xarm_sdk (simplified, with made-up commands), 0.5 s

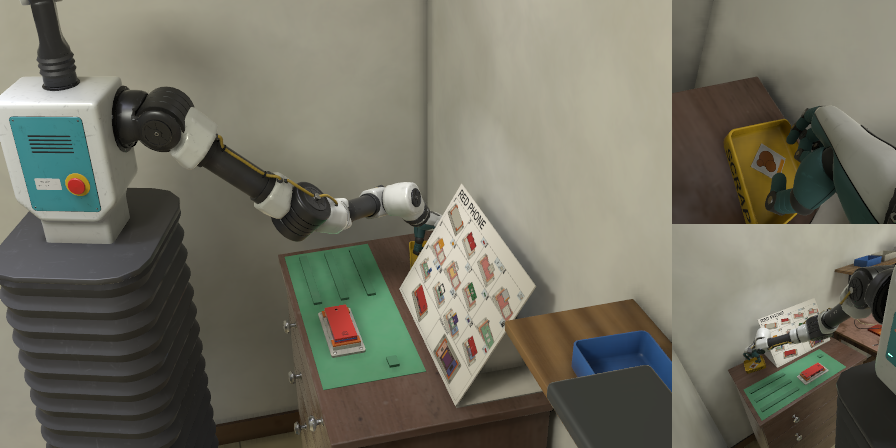R 380 -679 33, 1 -1 -100, 74 -68 2, 24, tips 16 19 106, 17 74 108, 6 44 74, -10 40 66, -22 40 59. Base. Camera -1449 -735 1196, 85 14 -51, 13 -99 -5
arm.set_servo_cartesian([379.6, -678.8, 33.2, 179.1, 0.0, 47.4])
arm.set_gripper_position(216)
arm.move_thumb(16.3, 19.4, 106.4)
arm.move_index(16.8, 74.1, 107.8)
arm.move_middle(5.9, 43.6, 73.7)
arm.move_ring(-9.6, 40.5, 65.8)
arm.move_little(-21.9, 39.8, 58.8)
base.move(0.0, 0.0, 0.0)

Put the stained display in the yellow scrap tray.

arm.set_servo_cartesian([375.0, -604.2, 101.6, 179.4, -0.2, 41.5])
arm.set_gripper_position(269)
arm.move_thumb(16.3, 15.5, 107.3)
arm.move_index(15.8, 78.0, 107.8)
arm.move_middle(5.9, 43.7, 73.8)
arm.move_ring(-9.6, 40.5, 65.9)
arm.move_little(-20.9, 39.1, 59.5)
base.move(-0.1, 0.0, 0.0)
